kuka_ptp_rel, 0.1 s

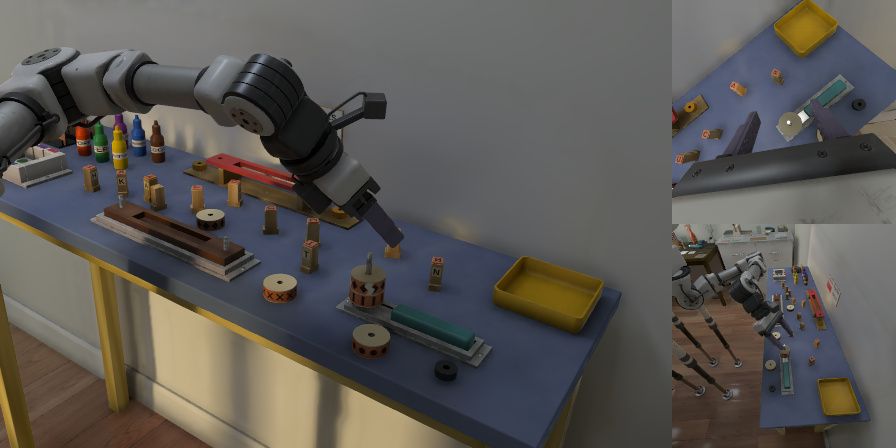R joints -43 98 74 128 111 81 -68, 706 -189 129, 61 -23 -76, -35 -94 1, 70. Torso joints 522. Camera 135 -619 475, 68 59 -44, 67 -74 5

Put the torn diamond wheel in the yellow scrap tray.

PTP_REL {A1 -0.06, A2 -0.89, A3 1.84, A4 0.55, A5 1.95, A6 -0.67, A7 -0.63}
